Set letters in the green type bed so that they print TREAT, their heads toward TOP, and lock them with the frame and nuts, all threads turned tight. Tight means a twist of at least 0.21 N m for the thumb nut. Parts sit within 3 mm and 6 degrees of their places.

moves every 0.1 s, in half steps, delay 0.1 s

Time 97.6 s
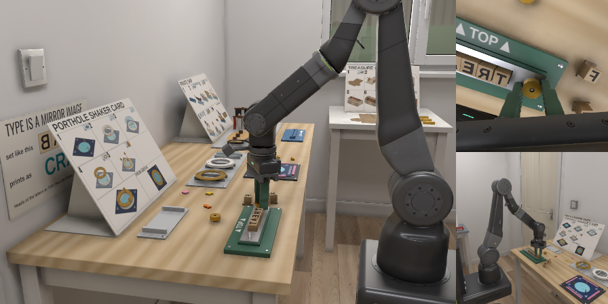C515 R522608506500600500486500599027e575481476

R500498500500608500500
R500498500500608500500
R500498502500608500500
R500498502500608500500
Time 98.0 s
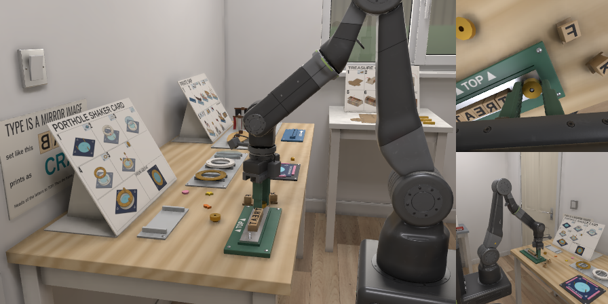C515 R522609506500600500563500578027e575481475

R500498502500608500500
R500498502500608500500
R502500500500610500500
R502500498500608500500
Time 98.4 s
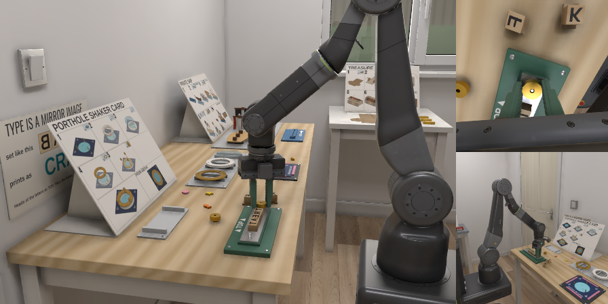C515 R521608506500600500600500508026e575481476

R500500498500600500500
R500500500500564500500
R500500500500526502500
hold
